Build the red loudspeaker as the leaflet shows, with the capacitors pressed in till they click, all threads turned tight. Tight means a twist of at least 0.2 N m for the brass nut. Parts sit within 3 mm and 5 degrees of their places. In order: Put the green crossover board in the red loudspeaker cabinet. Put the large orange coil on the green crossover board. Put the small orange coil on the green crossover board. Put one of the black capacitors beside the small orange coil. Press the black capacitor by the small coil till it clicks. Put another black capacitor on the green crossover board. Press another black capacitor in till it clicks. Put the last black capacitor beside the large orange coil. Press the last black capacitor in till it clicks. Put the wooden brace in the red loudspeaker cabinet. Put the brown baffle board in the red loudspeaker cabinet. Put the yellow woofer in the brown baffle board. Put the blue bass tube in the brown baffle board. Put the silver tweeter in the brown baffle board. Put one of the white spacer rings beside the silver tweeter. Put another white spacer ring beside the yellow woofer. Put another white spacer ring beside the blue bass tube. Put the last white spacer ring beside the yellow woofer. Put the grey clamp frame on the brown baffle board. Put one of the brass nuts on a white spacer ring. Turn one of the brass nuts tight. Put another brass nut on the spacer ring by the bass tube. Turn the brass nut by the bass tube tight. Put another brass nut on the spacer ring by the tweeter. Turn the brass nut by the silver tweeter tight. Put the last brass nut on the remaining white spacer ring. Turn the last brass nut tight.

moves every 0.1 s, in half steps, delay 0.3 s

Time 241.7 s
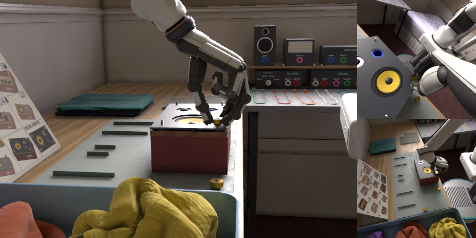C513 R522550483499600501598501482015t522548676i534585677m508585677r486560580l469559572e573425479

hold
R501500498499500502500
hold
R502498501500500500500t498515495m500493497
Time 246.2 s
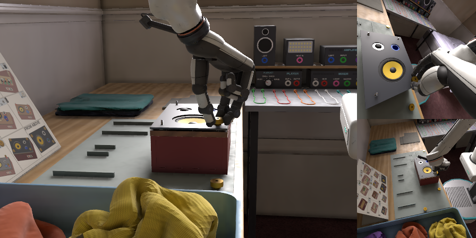C513 R522550482499600501591501541015t521549676i534585677m509585677r486558582l470558574e576423472

R503500502497608500500t503518494i498492497r500502499
R503498502497568500500t503516495m500493497r500502499
Ri499493497
Ri499493498
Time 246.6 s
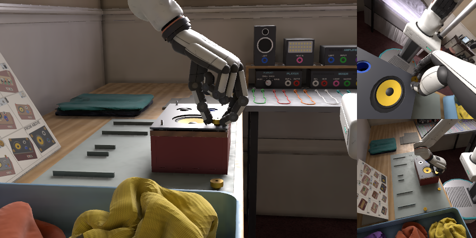C513 R522550483500600501588501452015t521549676i534585677m508585677r486560580l469559572e573426483

R503498500499500502500t503517495
Rt502513496i498494498m500495498
R503498500499498502500t501504499i499498499m500498499
R503498500499496502500t500499500i500501500m500501500
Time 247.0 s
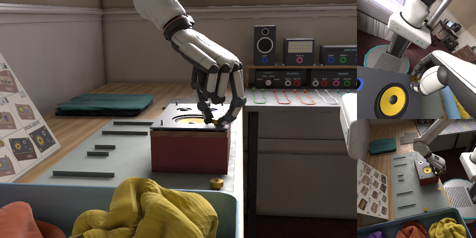C513 R521550483499600500586501449015t521549676i534586677m509585677r486561580l469559572e574425484

R503498500500492500500t500499500i500501500m500501500
R502496501500480500500t500499500i500502500m500502500
R501498498500444500500t500498500i500502500m500503500
R501498498502406501500i500502500
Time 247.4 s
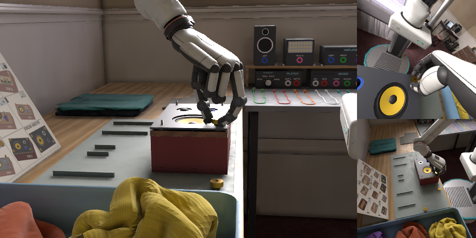C513 R522550483499600500588501452019t521546676i534587677m509587677r486561579l469559572e574425484

R502500497502388501500
R503498500502382501500
R503498500503382500500
R503498500503384500500t500499500r500497504l501498505
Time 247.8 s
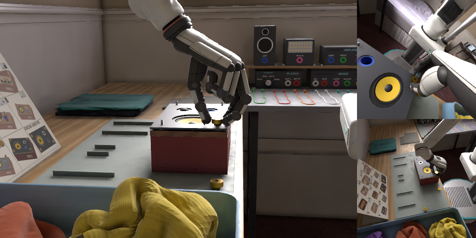C513 R522550482499600498599502511024t521544676i534590677m509589677r486561579l469559572e574425476

R503498500503384500500t500498500m500501500r500496506l500498504
R503496500502382501500r500497509l501497508
R503496500502384501500i500501500r500499505
R504496501502384501500r500500503l500500504
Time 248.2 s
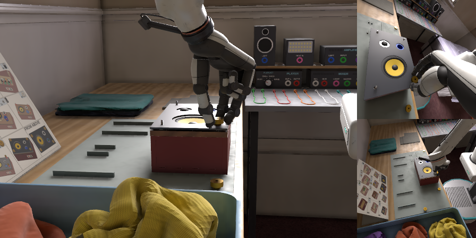C513 R522550482500600498544501590025t521543676i534590677m509590677r486558584l469557576e586419469

R503498502500386503500r500500503l500500502
R504498501500394503500l501500503
R506498499500434503500r500500503l501500502
R504498498500478503500r500500503l501500502
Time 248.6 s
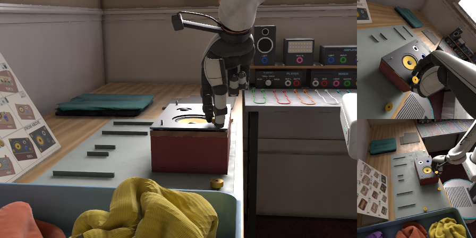C513 R522550482501600499469501595026t521543676i534590677m509590677r486557589l469556581e607412472

hold
hold
Rt500502500i500499500m500498500
R500500503500504500500t500504500i500497500m500496500
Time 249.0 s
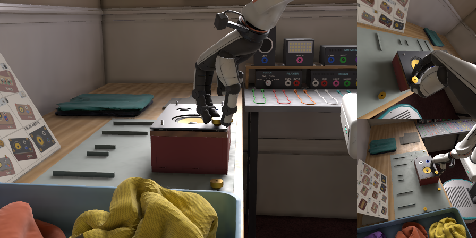C513 R522549481500600500442500582026t521543676i534590677m509590677r486557593l470556584e615410475

R500500503500506500500t500504500
R502500501500506500500t500504500i500497500m500496500
R502500501500508500500t500499500i500497500m500501500
R502500501500518500500t502516495i498494498m500493497r500500498l500500499
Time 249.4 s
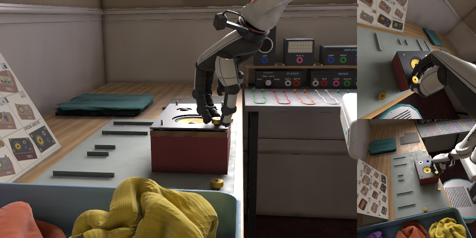C513 R522550482500600500445500583021t521545677i534588677m509587678r486557593l470556584e614410475

R499500502500556500500t504533487i497487495m499485493r500500496l500500496
R499500502500596500500t504536486i497485495m499483493r500500496l501500496
R499500502500612500500t504538484i498485494m499483492r500500496l501501496
R498500503498614499500t504536485r500500496l501501496
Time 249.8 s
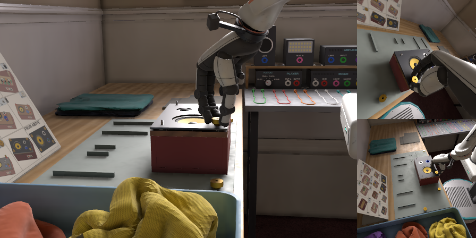C513 R522550482499600500473500596016t521548676i533585677m509586677r486557591l470556582e609411473

R499500504498616499500t505534486i497486495m499484493r500501496
R500500503498616499500t506531488i497489496m499486494r500501496l500501497
R502500504498616499500t506528489r500501496l500501497
R502500504497616498500t505526490i497489496m500488494r499501496l500501497
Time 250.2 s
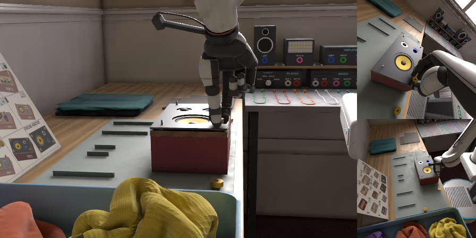C513 R522550482499600500547501588014t519549675i534584676m508585677r486557586l470557578e588418468

R502500504497614498500t505525491i498490497m501489495r499501497l500501497
R503500502497616500500t505524492r499501497
R503500502497614500500r500502498l500501498
R505500504497608500500t504523492m499489496
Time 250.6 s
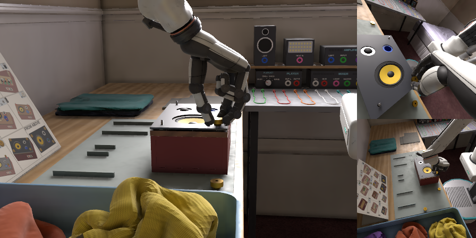C513 R521550482499600501598500519014t520549675i534585677m508585676r486558582l469558574e574425475

R503500502497568500500t503522492i497490497m499490496r500502499
Ri497491497
R503500500498504503500
hold
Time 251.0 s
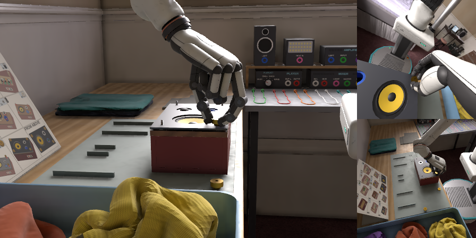C513 R521550483500600501586500449014t521549675i534586677m508585677r486560579l469559572e573425484

Rt504523492i498489496
R503498500500500500500
hold
hold
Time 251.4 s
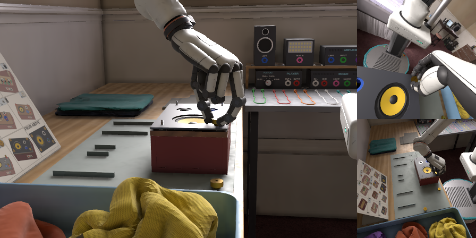C513 R521550483499600500586501448014t521549675i534586677m508585677r486561579l469559572e574425484

hold
R503498500500498500500t503520493i498491497m500491496
R503498500499494502500t501509498i499496499m500496499
R503498500499490502500t500499500i500501500m500501500
R503496500500480500500t500499500i500501500
R503498500500442500500t500499500i500502500m500502500
R503498500502404501500t500499500m500502500
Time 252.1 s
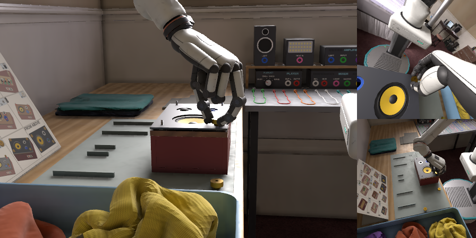C513 R521550483499600500588501452017t521548676i534586677m508585677r486561579l469559572e574425484

R502498497502386501500i500501500
R501498498503384500500t500500499
R502498501503384500500
R503498500503382500500t500499500m500501500r501499502l500499502
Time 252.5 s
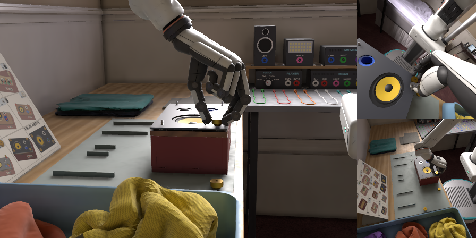C513 R522550482499600499599502511021t521546676i534589677m508588677r486561579l469559572e574425476

R503498500503384500500i500499500
R504498501502384501500
R503496502502384501500t500499500r499499503l501500502
R503496500502386501500i500501500
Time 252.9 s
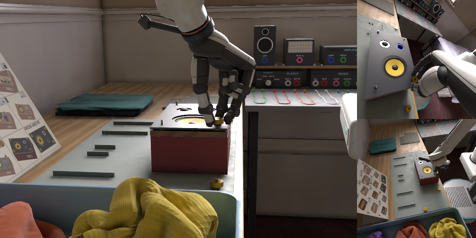C513 R522550482500600499544501590022t521545676i534588677m508589677r487560581l469558574e586419469

R503498500500386503500t500499500r499499503l500499502
R504498501500394503500m501501500r500498504l500499502
R507496500500432503500r500499505l500499502
R506498499500474503500t500499501i499501501m501501501r500499506l501500502
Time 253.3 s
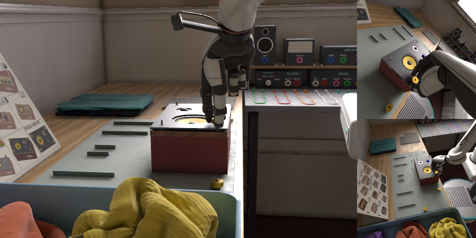C513 R522550482501600499470501595024t521544676i534589677m508589677r486559584l469558576e606412472

Rr500501504l501500502
Rr500500503l500500502
Rt500502500i500498500m500498500r500500503l501498506
R500500503500502500500t500504499m500498499
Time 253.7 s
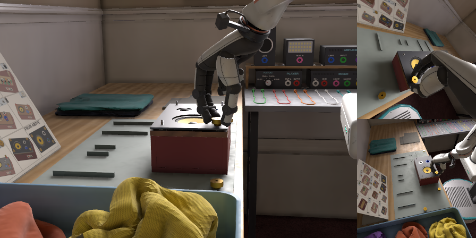C513 R522550482500600500442500582026t521543677i534590678m509590678r486558591l469557579e615410475

R499500502500504500500t502518495i499491497m499491497r500500499l501499502
R500500500500506500500t500504500i500496500m500496500r500500501l500500501
R500500500500506500500t502514496i499493498m500494498r500500499l500500499
R500500503500508500500t504530489i498485495m499486494r500501496l500501497
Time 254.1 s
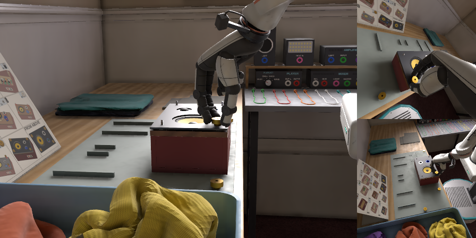C513 R522550482500600500443500582019t521546676i533587678m509587677r486557593l470555584e615410475

R502500501500516500500t505540483i497481493m499482491r500500496l501501496
R499500502500552500500t504535486i497485494m499484493r500500496l501501496
R498500503498592499500t504532488i497485495r500500496l501501497
R500500503498612499500t504529489i497487496m499485494r500501496l501501497
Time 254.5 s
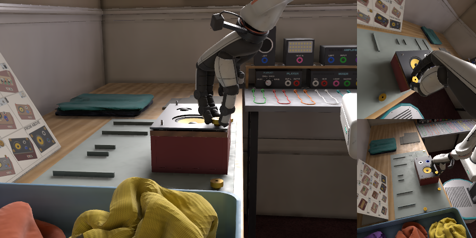C513 R522550482500600500450500587016t521548676i534585677m509586677r486558589l470556581e613411474

R500500503498614499500t503526490i498489496m499486494r500501496l500501497
R502500501500614497500t503523492i498491497m500488495r500501496l500501497
R502500501500616497500t502520493i498492497m500490496r499501496l500501497
R502502501498616499500t502518494i498492497r499501496l500501497
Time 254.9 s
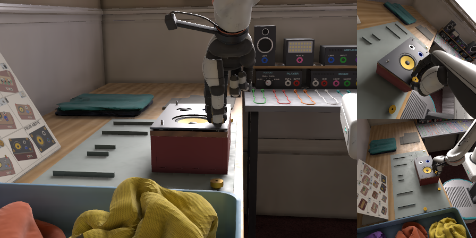C513 R522550482498600500525501597015t521549676i534584678m508587677r486558585l470558577e593415469

R502502501497616500500t501517495i499493498m500490496r499501497
R502500501497614500500i499492498r500502498
R502500501497614500500t501519494i498491497m499489496
R502500501497614500500
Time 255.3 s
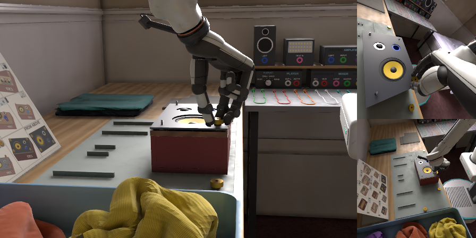C513 R521550482499600501591501542016t522549676i534585678m509587677r486559580l469559573e577423472

R502500501496608502500t500517494i498492497m499490496
R502500501496570502500
R503500500496526502500
R501500498t501519494i498491497m500490496
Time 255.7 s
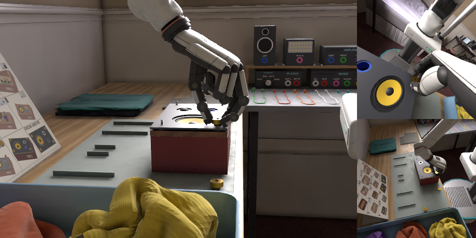C513 R522550483500600501591501459015t522549676i534585678m508586677r486560580l469559573e573426482

Rt502521493i498490497m500489495
R503498500500500500500
hold
hold
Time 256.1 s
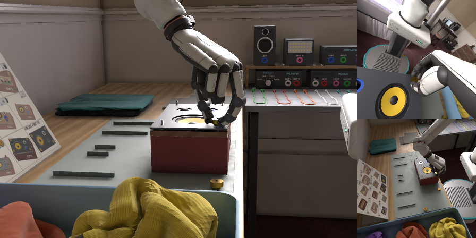C513 R522550483499600500585500447015t521549676i534585678m508586677r486560580l469559573e574425484

hold
R503498500500500500500
hold
hold
hold
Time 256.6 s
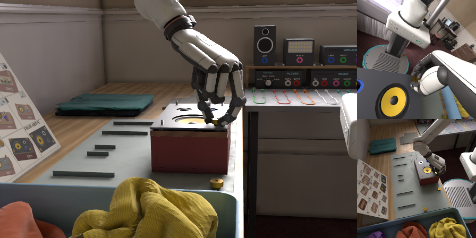C513 R522550483500600500584500446015t521549676i534584678m508586677r486560580l469559573e574425484

hold
R501498498499494502500t501511497i499495498m500494498
R501498498499488502500t500499500i500499500m500499500
R501496498500486503500i500501500m500501500
R501496498500478503500t499499500i500501500m500502500
R501498498500440500500t499499500i499502500m500502500
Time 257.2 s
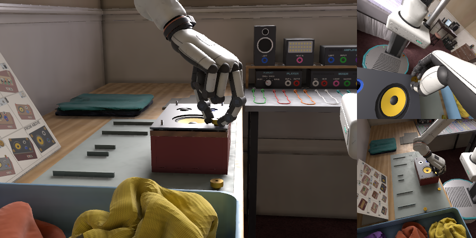C513 R522550483500600500586500449016t522548676i535585678m508586677r486560580l469559573e574425484

R503498500500402500500t499499500m500502500
R501500498502384501500i500501499r501500500l499500500
R503498500503382500500i500500499
R503498500503382500500
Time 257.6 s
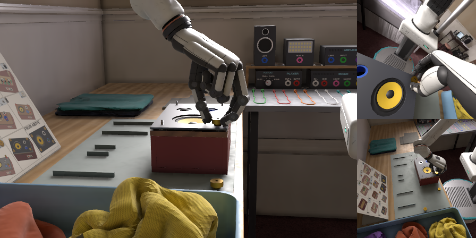C513 R522550482499600499600501499022t521546676i534589678m508589678r486560580l469559573e573425479

R503498500503380500500r499500500l501500500
R502496501503380500500
R502496501503380500500
R503496500502382501500t500499500i500501501r500499502l501498503
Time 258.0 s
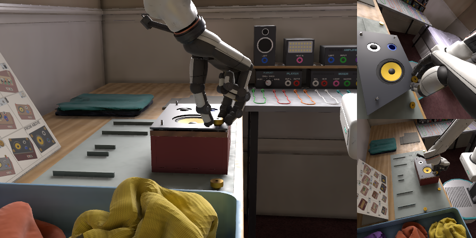C513 R522550482499600498564502577022t521545676i534589677m508589678r486560580l468559573e582421470

R503496500502382501500t500499500
R504496501503384502500t500499500i500501500r500499502l501498503
R504496501503390502500t500498500m500501500r500499503l501498504
R506496499502428501500r500498509l501498504
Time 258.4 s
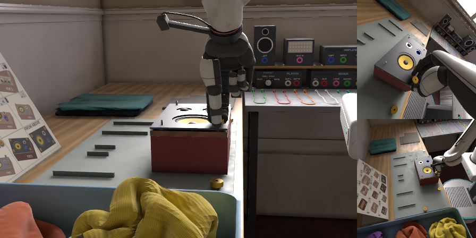C513 R522550482500600499493501600024t521545676i534590678m508589678r486559582l469557575e601413471

hold
Rm501500500r500499506l501500502
Ri499501500r500500503l501500502
Rt501501500i499499500m500499500r499500503l500501505
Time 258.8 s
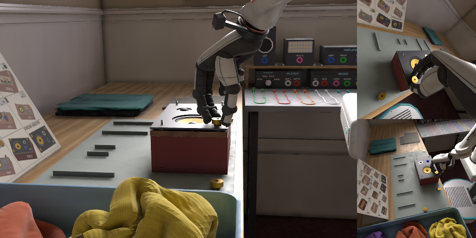C513 R523549482500600500443500582026t521543676i534590678m508590678r486557590l470555579e615410475

R500500500t500504500i500496500m500496500
R499502502500502500500i500496500
R500502503500504500500i500496500m500496500
R502500501499506502500t501504499i499498499m500498499
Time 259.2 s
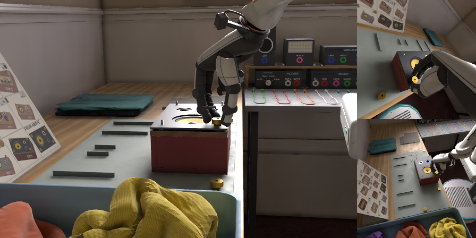C513 R522549482500600500443500582024t521544676i534589678m509589678r486557594l469556584e615410475

R502500501499508502500t503522493i498491497m499490496r500500497l501500497
R502500501500516500500t505537485i497483494m499483492r500500496
R499498502501552498500t505539483i497481493m499482491r500500496l501501496
R498498503500592500500t504538484i497481493m499483492r500500496l501501496
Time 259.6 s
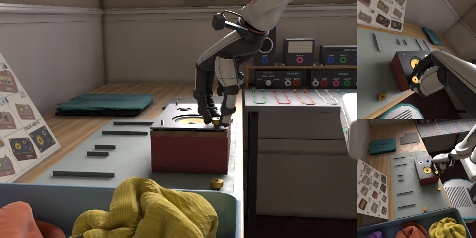C513 R522550482499600500448500585017t521548676i533586677m509586677r485557592l470556583e614410474

R497500500500612500500t502535486m499485493r500500496
R498500503500616497500t502532488i497484495m500486494r500501496l501501497
R498500503500614497500t501528489i497486495m500488494r500501496l500501497
R500500503498616499500t501524491i498489496m501490495r500501496l500501497
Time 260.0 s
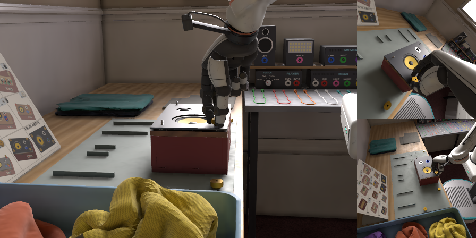C513 R522550482498600500514500599013t523549675i534585677m508584677r486557587l470557578e598414470

R500500503498616499500t500520493i498491497m500491496r500501496l500501497
R500500503498614499500t499518494i498491497m500492497r500501496l500501497
R502500504497616500500t499517495r500501497
R502500504497616500500i498491497r500502498l500501498
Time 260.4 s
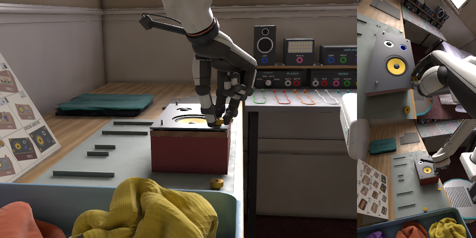C513 R522550482499600501579500561014t522549675i534585677m508585677r486558583l469558575e580422470

R502500504497614500500t500519494
R502500501496608502500r499502499
R502500501496568502500t499518494
R502498501496524502500
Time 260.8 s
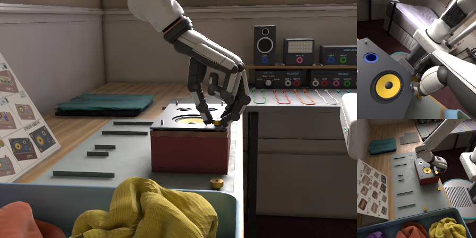C513 R521550483500600502595501468015t522549676i534585677m508585677r486560580l469560572e572426480

hold
hold
R502498501500500500500
hold
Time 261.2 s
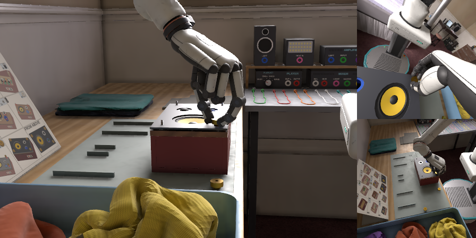C513 R522550483499600500586500448015t522549676i534585677m508585677r485561579l469560572e574425484

hold
hold
R501498498499496502500t499515495i498492498m500492497
R501498498499494502500t500507498i499496499m500496499
R501496498500490500500t500499500i500500499m500501500
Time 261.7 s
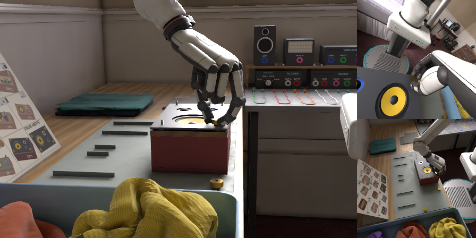C513 R522550483500600500585500448015t521549676i534585677m508585677r485561579l469560572e574425484

R501496498500480500500i500501500m500501500
R501498498502442501500t500499500i500502500m500502500
R502498497502404501500t500498500i500502500m500502500
R502498497502388501500m500502500r501500500l499500500
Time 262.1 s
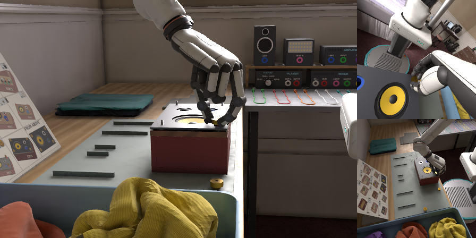C513 R521550483500600499590500456018t522547676i535587677m508586678r485561579l469560572e573425483

R503498500502384501500t499498500
R504498501503382500500t500499500
R504498501503382500500m500501500r500499502l500500502
R503498500503384500500t500499500r500500504l502497503
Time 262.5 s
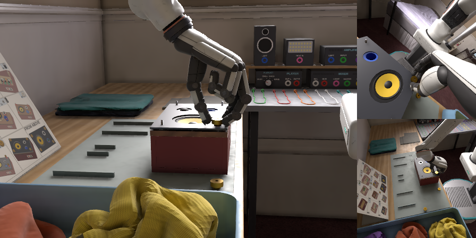C513 R521550482498600499595502532022t522545676i535590678m508589678r486561579l468560572e576424474

R503496500503384500500i499500500r499500505l501499503
R503496500502382501500t500498500i499501500m501501500r499499505l502498506
R504496501502382501500r499500505
R504498501502386501500t500499501r500500503l501500504
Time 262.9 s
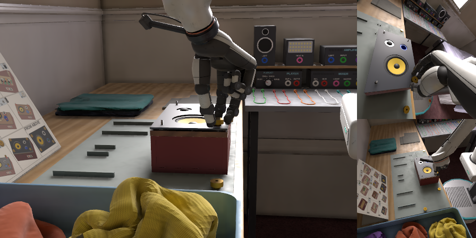C513 R522550482500600499535501594024t521544676i534589678m508590678r486560583l469558575e590417469

R504498501500394503500r500500503l500500502
R504498501500432503500r500500503l500500502
R506498499500474503500l500500502
Rr500499502l500500502
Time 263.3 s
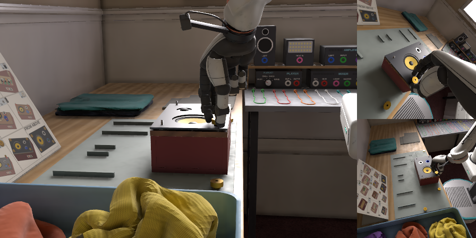C513 R522550482501600499460501592026t521543676i534590678m509591678r486560588l469557580e612411474

Rr500499502
Rt500503500m500498500r500498503l501498503
R500500503500502500500t500505500i500497501m500495500
R500502503500504500500
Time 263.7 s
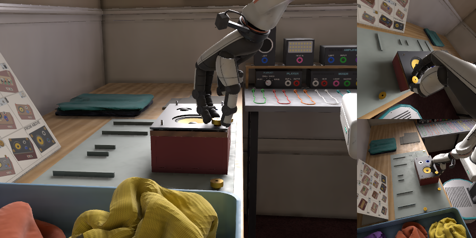C513 R522549481500600500442500582026t521543677i534590678m509591678r486559591l469557582e615410475

R500502503500504500500i500496500m500499500
R502500501500504500500t500506498i500498499m500498499l501500499
R500500500500508500500t501517495i499494498m500493497r500500497l501501497
R500500500500516500500t502521493i499493497m499490496r500500496l501501496
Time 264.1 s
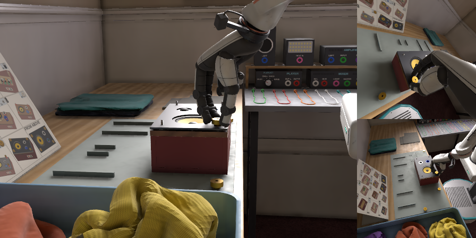C513 R522550482500600500444500583020t521546677i534588678m509588678r486558594l469555585e614410475

R499498502500552500500t502516495i499494498m499492497r500500496l501501496
R498498503500592500500t502517495i499494498m499491496r500500496l501501496
R498500503500612500500t502519494i498494498r500500496
R498500503500616497500t503520494m500492497r500501496l500501497
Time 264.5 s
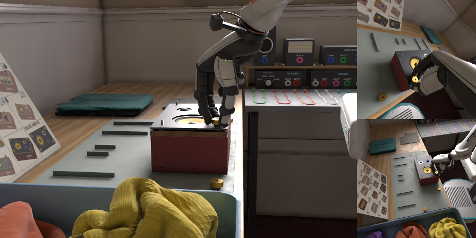C513 R522550482499600500454500589016t521548676i534585677m509587678r486558590l470556581e609411473

R498500503500616497500t503519494m500493497r500501496l500501497
R500500503498616499500i499494498r500501496l500501497
R500500503498614499500t504517494r500501496l500501497
R500500503498616499500
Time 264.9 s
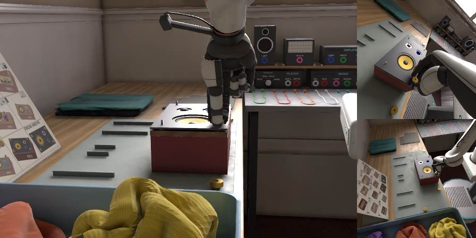C513 R522550482499600500546500589015t520549676i533585677m508586677r486558585l470557577e588418468

R502500504497616500500t503516495r500501497l500501498
R502498504497614500500t502517495i498492498m500492497r499502498l500501498
R502498504497616500500t502520493i498491497m500491496
R502498504497612500500r499502499
